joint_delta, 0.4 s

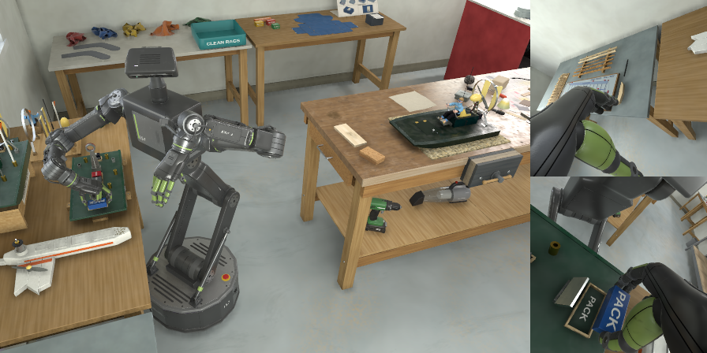R joints 57 34 -61 104 102 -98 -77, 341 -92 88, 0 1 -100, -81 58 0, 65, tips 15 8 124, 23 87 125, 6 87 125, -10 42 56, -22 42 51. L joints 32 105 8 119 104 -85 30, 342 381 387, 0 0 -100, -100 0 0, 96, tips 15 12 123, 21 -106 124, 4 -106 125, -13 -107 122, -28 -104 102. Torso joints 463. Base. Camera 971 1196 1231, -63 -46 -62, -59 81 1

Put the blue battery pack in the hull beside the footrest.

R474545506535502504486485t501522498i499488500m501489499r500501499l500500500 L498500500499499501499500 B500500500
